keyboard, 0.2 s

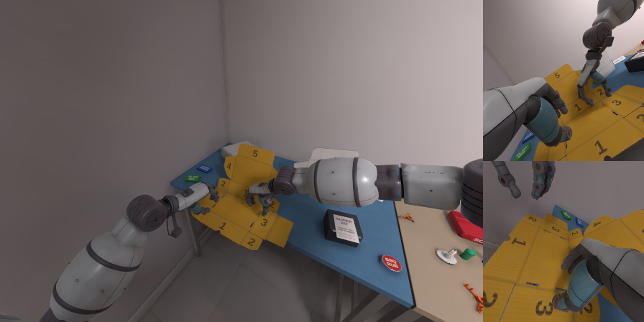R 76 611 542, 2 100 0, -66 2 75, 61, tips 21 18 153, 30 99 154, 5 99 155. L -126 519 480, 30 87 40, -51 50 -70, 30, tips 21 -32 153, 30 -82 154, 6 -83 154. Base. Head 15 33. Camera 1547, 0 54 84, 100 0 0

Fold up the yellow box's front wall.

R> a9 f2 w11 q8 x1 L> a6 f25 s5 i2 l1 x1 thumb 0 1 1 index 0 -3 1 middle 0 -1 1
